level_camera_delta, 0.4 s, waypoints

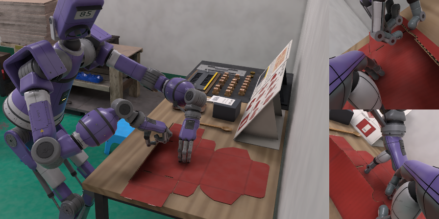R 6 704 1151, 20 98 3, 97 -21 12, 11, tips 17 28 105, 18 63 103, 6 44 70, -10 40 62. L 105 748 1171, 1 100 -2, 25 2 97, 89, tips 15 5 124, 21 -98 125, 4 -99 125, -12 -99 122. Base. Camera 764, 2 43 90, 100 -4 0

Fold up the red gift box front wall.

R516523492500500493489t501511497i501494500m500500495r500501496 L498513503502501501485t503496501m502502501r500500500 B500500500
